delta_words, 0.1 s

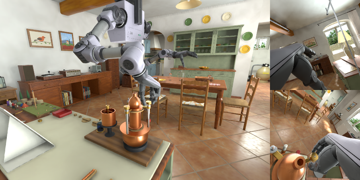R 59 207 586, 0 100 -2, 79 1 61, 29, tips 15 25 124, 22 69 125, 5 69 125, -11 40 66, -27 37 60. L 457 41 1125, 42 71 -57, -71 65 28, 96, tips 15 12 123, 26 -105 124, 5 -106 125, -16 -106 122, -40 -102 103. Base. Camera 467, 0 25 97, 100 1 0

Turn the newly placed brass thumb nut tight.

R right 2 up 2 away 1 ccw 24 close 8t500504500i500496500m500495500r500500500l500500500 L right 0 tipaway 0 B500500500
